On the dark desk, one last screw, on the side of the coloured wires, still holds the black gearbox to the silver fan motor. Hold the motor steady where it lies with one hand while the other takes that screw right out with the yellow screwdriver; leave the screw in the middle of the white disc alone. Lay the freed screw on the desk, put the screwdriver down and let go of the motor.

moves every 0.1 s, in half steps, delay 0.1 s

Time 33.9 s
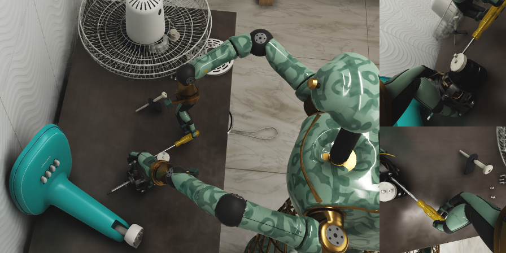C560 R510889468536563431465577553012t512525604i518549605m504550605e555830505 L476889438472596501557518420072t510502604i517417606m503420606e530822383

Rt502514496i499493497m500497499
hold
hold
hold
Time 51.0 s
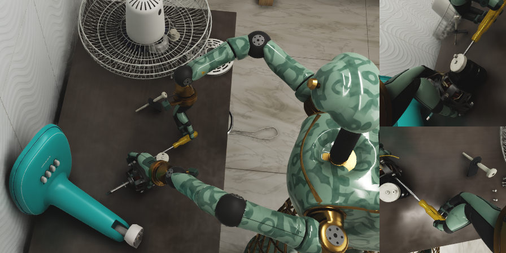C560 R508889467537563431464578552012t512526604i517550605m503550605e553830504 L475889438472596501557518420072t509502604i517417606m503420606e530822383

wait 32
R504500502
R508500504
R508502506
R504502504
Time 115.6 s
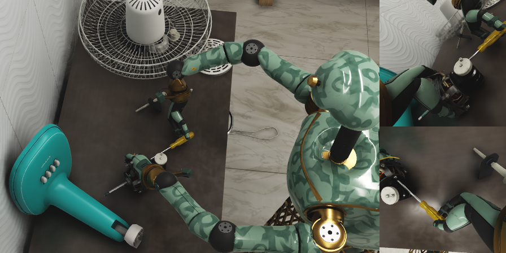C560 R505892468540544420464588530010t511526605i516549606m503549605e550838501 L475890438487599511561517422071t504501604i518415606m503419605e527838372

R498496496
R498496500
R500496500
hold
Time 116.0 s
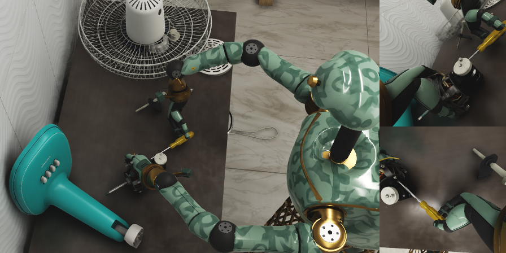C560 R505891468540544420464588530010t512526605i516549606m503549605e550837501 L475890438487599511561517422071t504501604i518415606m503419605e527838372

hold
R502498498
hold
R502500496
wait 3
R502498498
hold
R502498500
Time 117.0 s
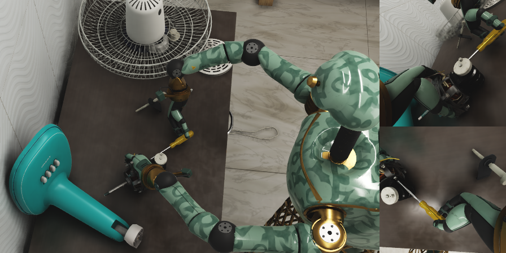C560 R505891468540544420464588530011t512526605i516549606m503549605e551837502 L475890438487599511560517422071t504501604i518415606m503419605e527838372

hold
hold
hold
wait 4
R504500500
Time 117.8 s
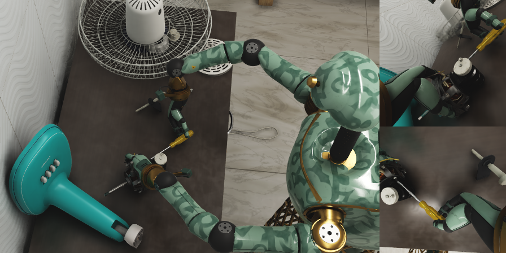C560 R505891468540544420464588530011t512526605i516549606m503549605e551837502 L475890438487599511560517422071t504501604i519415606m503419605e527838372

R504498500
R504498500
hold
hold
hold
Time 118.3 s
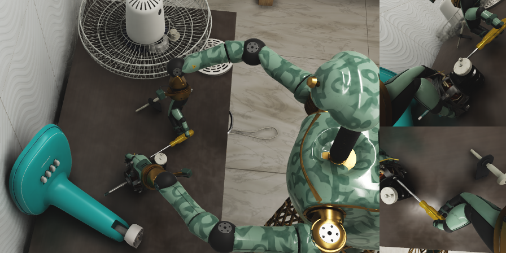C560 R505891469540544420464588530011t512526605i516549606m503549605e551837502 L475890438487599511560517422071t504501604i519415606m504419605e527838372

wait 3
R502500496
hold
R500500494
R498500494
R498500494
R500500496
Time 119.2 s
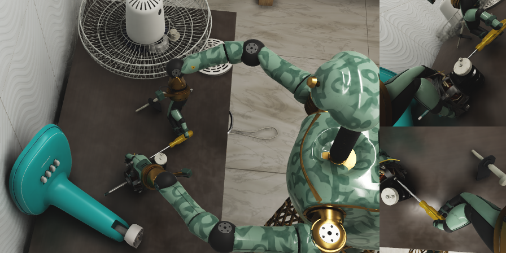C560 R504891468540544420464588530011t512526605i516549606m503549605e551837502 L475890438487599511560517422071t504501604i519415606m504419605e527838372

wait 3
Rt502518494m501497499
hold
hold
R500500496
R498498494504500504500
R500494494523502519500
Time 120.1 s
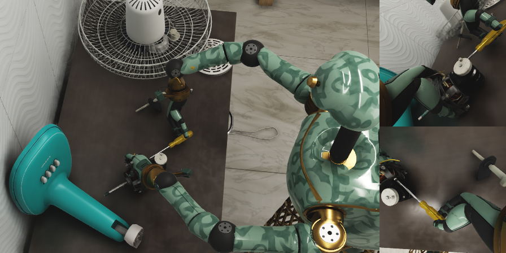C560 R504891468540544420464588531011t512526605i516549606m504550605e550837501 L475890438487599511560517422071t504501604i518415606m503419605e527838372

R502492494545504533500
R504490492557506542500
R506488488568506550500
R508490486578504557500e497438476
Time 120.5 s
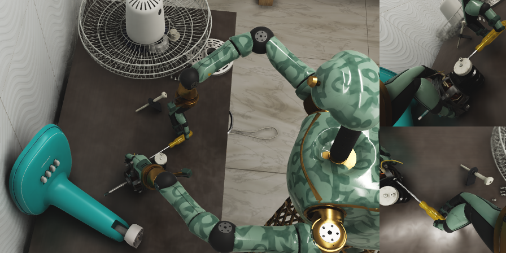C560 R504891468526572436449567554011t511526604i516549606m504550605e555828505 L475890438487599511560517422071t504501604i518415606m503419605e527838372

R511492484580504561500e472458451
R508492486570504556500e454478432
R506494492541502535500 L506508498
R506498500504500506500
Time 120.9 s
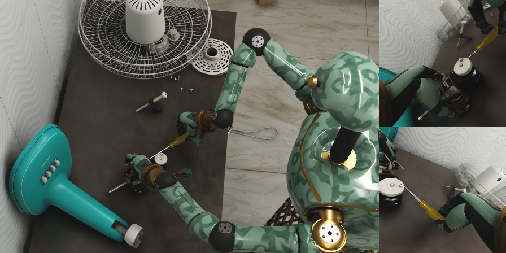C560 R505890467484598490436497577011t512526604i516549606m504550605e550818495 L475890438487599511560517422071t504501604i519415606m504419605e527838372

R502504508463498471500
R498508512430496444500
R492506512416494437500e530550553
R490506508416494441500
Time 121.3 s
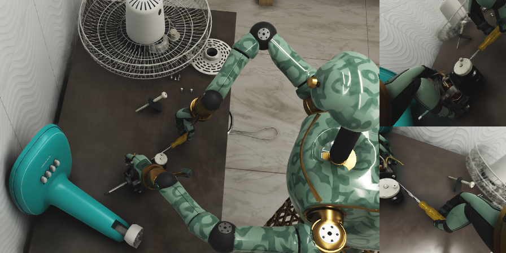C560 R505891469510590458440539570011t512526605i516549606m504550605e555819502 L475890438487599511560517422071t504500603i519415606m504419605e527838372

R494508502430494452500
R496506500441496462500
R500506500449496464500
R498504496465496475500
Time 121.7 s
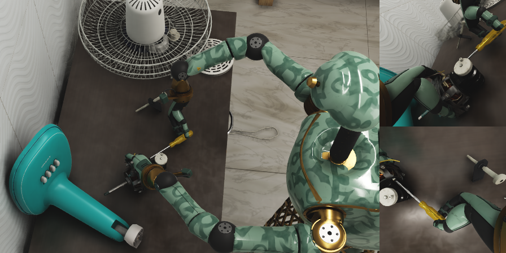C560 R505891469538549422462585535011t512526605i516549606m504550605e553833504 L475890438487599512560517422071t504501603i519415606m504419605e527838372

R496500492
R498496494514502510500
R500492494537504527500
R502490494547504536500t504517494
